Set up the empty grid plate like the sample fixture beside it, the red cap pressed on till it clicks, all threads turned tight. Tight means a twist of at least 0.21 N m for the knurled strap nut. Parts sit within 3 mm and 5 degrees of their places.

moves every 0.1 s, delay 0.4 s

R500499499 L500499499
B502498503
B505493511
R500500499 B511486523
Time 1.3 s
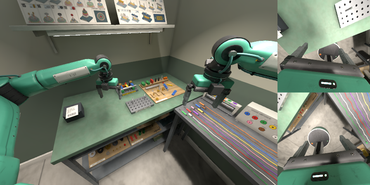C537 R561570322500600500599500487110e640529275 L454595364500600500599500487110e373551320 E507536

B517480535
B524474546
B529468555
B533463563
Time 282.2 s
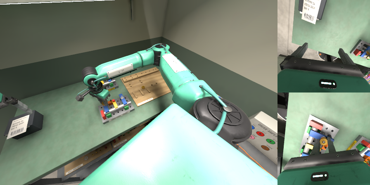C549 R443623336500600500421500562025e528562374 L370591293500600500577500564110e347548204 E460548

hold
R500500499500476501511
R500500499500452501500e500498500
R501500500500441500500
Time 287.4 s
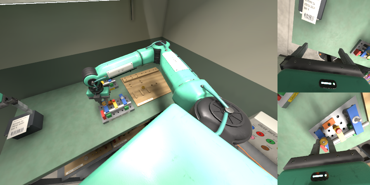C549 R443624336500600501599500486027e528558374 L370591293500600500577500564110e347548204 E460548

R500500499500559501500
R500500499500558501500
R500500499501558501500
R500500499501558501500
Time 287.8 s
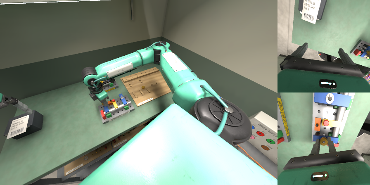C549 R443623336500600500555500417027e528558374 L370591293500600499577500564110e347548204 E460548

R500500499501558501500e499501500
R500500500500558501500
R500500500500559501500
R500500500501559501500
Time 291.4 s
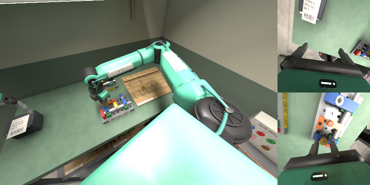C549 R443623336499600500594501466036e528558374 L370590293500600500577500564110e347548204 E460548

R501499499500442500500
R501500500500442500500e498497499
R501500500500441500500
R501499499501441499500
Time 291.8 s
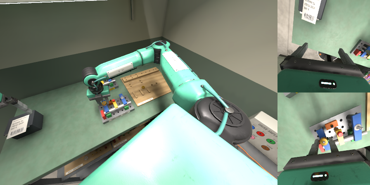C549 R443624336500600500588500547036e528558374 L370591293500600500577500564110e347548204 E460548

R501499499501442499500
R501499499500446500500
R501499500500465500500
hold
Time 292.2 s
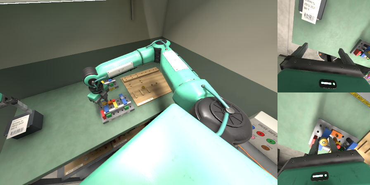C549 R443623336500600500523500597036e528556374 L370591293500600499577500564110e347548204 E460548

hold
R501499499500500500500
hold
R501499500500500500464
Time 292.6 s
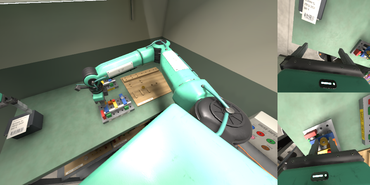C549 R443623336500600500471500596036e528557374 L370591293500600500577500564110e347548204 E460548

hold
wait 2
R501500500500504500500
R501500500500523500500e499500500
R501500500500545501500
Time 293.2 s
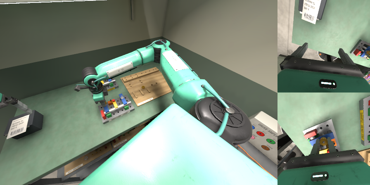C549 R443623336500600500471500596026e528557374 L370591293500600500577500564110e347548204 E460548

R501500500500556501500
R501500499500558501500e498501499
R501500499500558501500
R501500499500558501500
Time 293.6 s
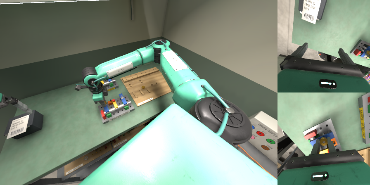C549 R443624336500600500493500600025e528557374 L370591293500600500577500564110e347548204 E460548

R501500499500558501500
R501500499500558501500e500502501
R501500499500558501500
R501500499500558501500
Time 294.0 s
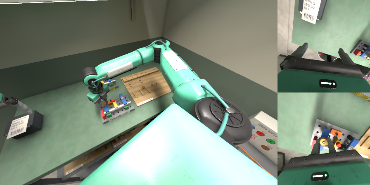C549 R443623336500600500569500572025e528557374 L370591293500600499577500564110e347548204 E460548

R500500499500558502500e500502500
R500500499500558502500
R500500499500559501500
R500500499501559501500
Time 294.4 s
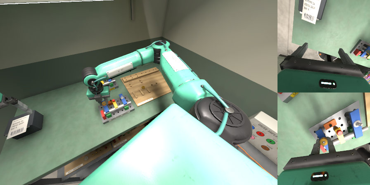C549 R443624336501600500600499497025e528558374 L370591293500600500577500564110e347548204 E460548

R500500499501558501500
R500500499501558501500e499500500
R500500499501558501500
R500500499501558501500
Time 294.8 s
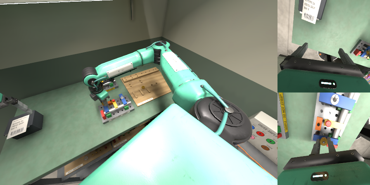C549 R443624336500600500564499423025e528559374 L370591293500600500577500564110e347548204 E460548

R500500499501558501500
R500500500501558501500
R500500500501558501500e500503500
R500500500501558501500
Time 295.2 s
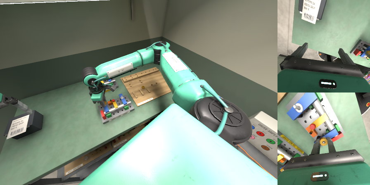C549 R443624336500600499486500401025e528559374 L370591293500600500577500564110e347548204 E460548

R500500500501559501500
R500500500500559501500e500503500
R500500500500558501500
R500500500501558501500
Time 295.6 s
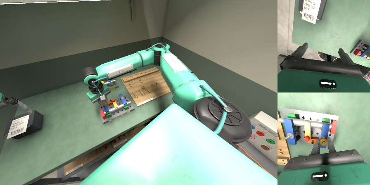C549 R443624336500600500417500444025e528561374 L370591293500600500577500564110e347548204 E460548

R500500500501558501500e499502500
R501500500500554501500
R501500500500535501500
hold
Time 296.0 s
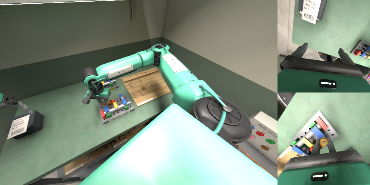C549 R443624336500600500403500525025e528562374 L370591293500600500577500564110e347548204 E460548

hold
hold
R501500500501477500511
R501500500501454500500
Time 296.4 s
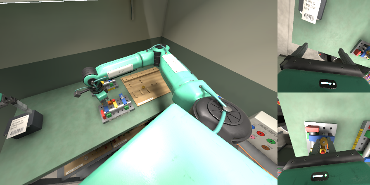C549 R443623336500600500436500577025e528562374 L370590293500600500577500564110e347548204 E460548

R501500500500443500500
R501499500500442500500e500497500
R501498499500442500500
R501499499500442500500
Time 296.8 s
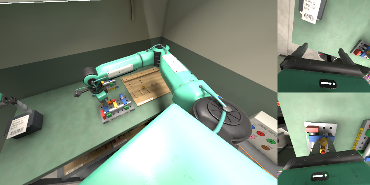C549 R443624336500600500421500562036e528562374 L370590293500600500577500564110e347548204 E460548

R501500499500441500500
R501499500500442500500e499496500
R501499500500442500500
R501499499500442500500
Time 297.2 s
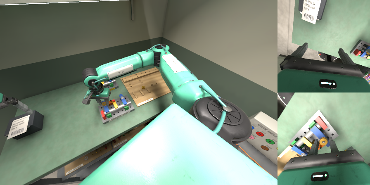C549 R443625336500600500401500483036e528562374 L370591293500600500577500564110e347548204 E460548

R501499499500442500500
R501499499500442500500
R501499500500442500500e499495500
R501499500500442500500
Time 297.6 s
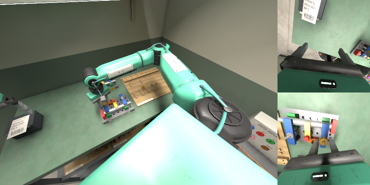C549 R443624336500600500447500415036e528560374 L370591293500600499577500564110e347548204 E460548

R501499500501442500500
R501499499500442500500
R501499499500442499500
R501499499500442499500
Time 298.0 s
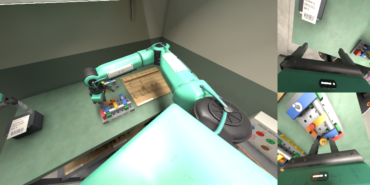C549 R443624336499600500528500404036e528559374 L370591293500600500577500564110e347548204 E460548

R501500500500442500500e498497500
R501499500500442500500
R501499500500442500500
R501499499500442500500
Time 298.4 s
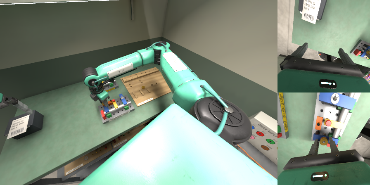C549 R443624336500600500590500456036e528559374 L370591293500600500577500564110e347548204 E460548

R501500499501442500500
R501499499501442500500e497497499
R501499500500442499500
R501499500500442499500
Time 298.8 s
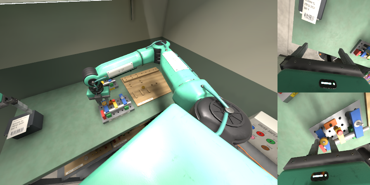C549 R443624336500600500593501538036e528558374 L370591293500600500577500564110e347548204 E460548

R501500500500442500500
R501499499500446500500
R501499500501465500500
hold
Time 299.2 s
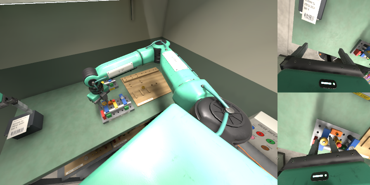C549 R443624336500600500534500594036e528557374 L370591293500600500577500564110e347548204 E460548

R501499499500498500500
hold
hold
R501500500500500500464
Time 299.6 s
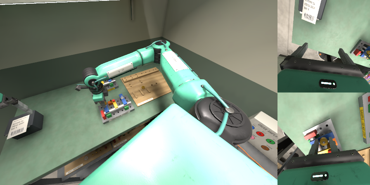C549 R443624336499600500473499596036e528557374 L370591293500600500577500564110e347548204 E460548

hold
hold
hold
R501499500500504500500
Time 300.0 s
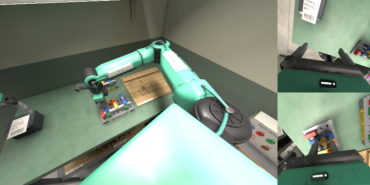C549 R443624336500600500473500596032e528557374 L370591293500600500577500564110e347548204 E460548

R501499500500524500500e499499500
R501499500500545500500
R501499500500555501500
R501499499500557501500e499501500
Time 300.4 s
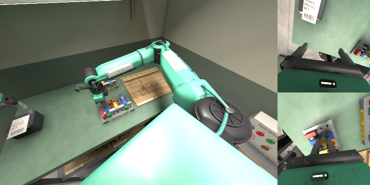C549 R443624336500600500474500597026e528557374 L370591293500600500577500564110e347548204 E460548

R501499499500558501500
R501499499500558500500
R501499499500558500500
R501499499500558501500e499501500
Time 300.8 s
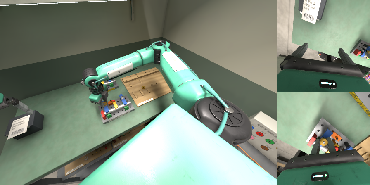C549 R443625336499600500544500590026e528558374 L370592293500600500577500564110e347548204 E460548

R501499499500559501500
R501499499500559501500
R500499499500558501500
R500499499500558501500e499501500
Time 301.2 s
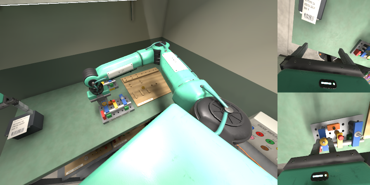C549 R443625336500600500596500527026e528558374 L370591293500600499577500564110e347548204 E460548

R500499499500558501500
R500499499500558501500
R500499499501558502500
R500499499501558502500e500501500
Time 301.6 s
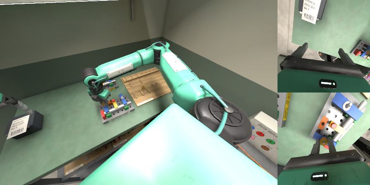C549 R443624336500600500584500446026e527559374 L370591293500600499577500564110e347548204 E460548

R500499499500558501500
R500499499500558501500
R500499499500558501500
R500499500500558501500
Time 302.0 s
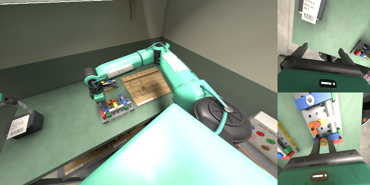C549 R443624336500600500517500401026e528559374 L370591293500600499577500564110e347548204 E460548

R500499500500558501500e500501500
R500499500500558501500
R500499500500559501500
R500499500500559501500
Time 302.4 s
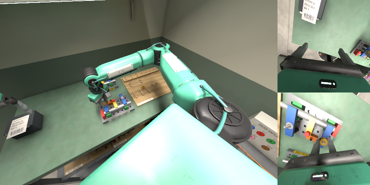C549 R443624336500600500438500422026e528561374 L370590293500600500577500564110e347548204 E460548

R500499500500558501500
R500499500500558501500e500501500
R500499500501558501500
R501499500501554501500
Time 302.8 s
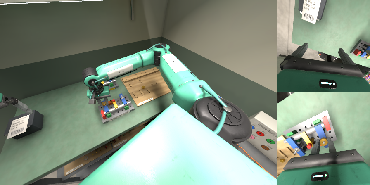C549 R443624336500600500400500494026e528562374 L370591293500600500577500564110e347548204 E460548

R501499500500535501500
R501499500500514501500
hold
hold
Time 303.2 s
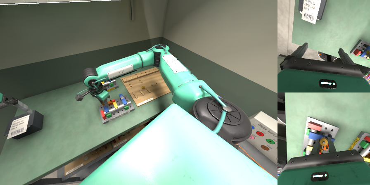C549 R443624336500600500427500569026e528563374 L370591293500600500577500564110e347548204 E460548

R501499500500477500510
R501499500500453500500
R501500499501442500500e498495500
R501500499501442500500
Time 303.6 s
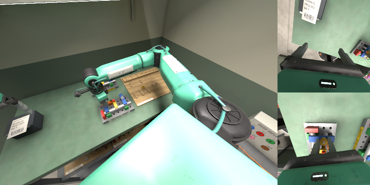C549 R443624336500600500437500577026e528563374 L370591293500600500577500564110e347548204 E460548

R501499499500442500500
R501499500500442500500
R501499500500442500500
R501499500500442500500e499496500
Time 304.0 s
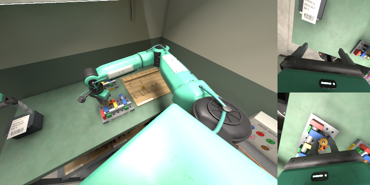C549 R443625336500600500401500514036e528562374 L370591293500600500577500564110e347548204 E460548

R501499499500442500500
R501499499501442500500
R501500499501442499500
R501499500500442499500
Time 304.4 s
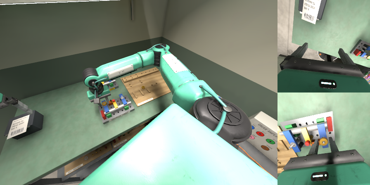C549 R443625336500600500423500436036e528561374 L370591293500600500577500564110e347548204 E460548

R501499500500442500500
R501499500500442500500e499495500
R501499499500442500500
R501499499500442499500
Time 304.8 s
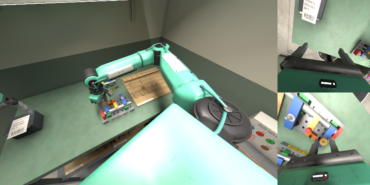C549 R443625336500600500496500400036e528560374 L370591293500600500577500564110e347548204 E460548

R501499499500442499500
R501499500500442500500
R501499500500442500500
R501499499500442500500e499498500
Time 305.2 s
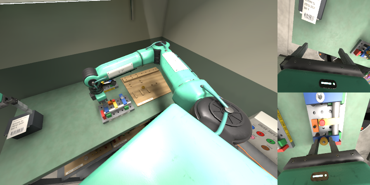C549 R443624336500600500572500430036e528558374 L370591293500600500577500564110e347548204 E460548

R501499499500442499500
R501499499500442499500
R501500500500442500500
R501500500500442500500e499496499
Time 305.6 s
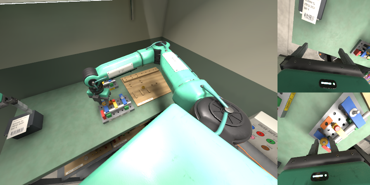C549 R443624336499600500600501507036e528558374 L370591293500600500577500564110e347548204 E460548

R501499500500442500500
R501499499501442500500
R501499499501442500500
R501499500500445499500
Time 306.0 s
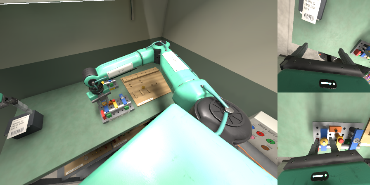C549 R443624336499600500562500579036e528557374 L370591293500600500577500564110e347548204 E460548

R501499500500465499500
R501499500500486500500
R501499499
hold
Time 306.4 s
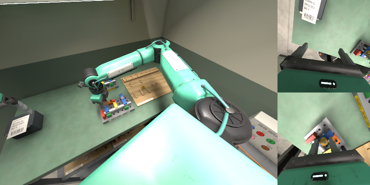C549 R443624336500600500484500599036e528557374 L370591293500600500577500564110e347548204 E460548

R501499499500501500463
hold
hold
hold
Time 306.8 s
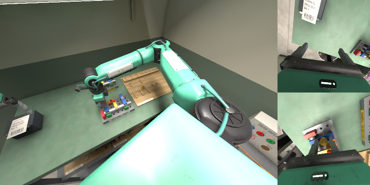C549 R443624336500600500472500596036e528557374 L370591293500600500577500564110e347548204 E460548

R501499500500504500500
R501499500500523500500
R501499500500544501500e500501500
R501499500500556501500
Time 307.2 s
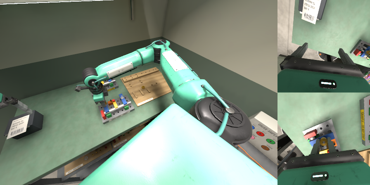C549 R443624336500600500472500596026e528557374 L370591293500600500577500564110e347548204 E460548

R501499499500558500500
R501499499500558500500e498502500
R501499499500558501500
R501500499500558501500
